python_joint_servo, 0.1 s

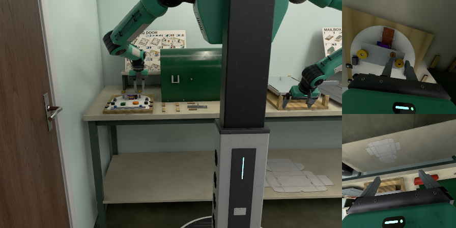R joints -17 75 -70 130 -41 -59 108, 200 -342 94, 59 0 -81, 0 100 0, 110. L joints 42 42 -55 62 60 -74 -161, 638 438 73, 0 0 -100, 9 -100 0, 33. Torso joints 901. Base. Camera -1178 272 532, 95 -1 -32, -2 -100 -1
right.servo_j([-0.296, 1.306, -1.226, 2.277, -0.709, -1.027, 1.881])
right.gripper.move(0.110)
left.servo_j([0.739, 0.729, -0.952, 1.086, 1.046, -1.300, -2.810])
left.gripper.move(0.033)
torso.move(0.901)
base.move(0.000, 0.000, 0.000)

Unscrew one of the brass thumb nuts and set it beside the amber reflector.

left.servo_j([0.739, 0.729, -0.951, 1.088, 1.044, -1.302, -2.801])
left.gripper.move(0.014)
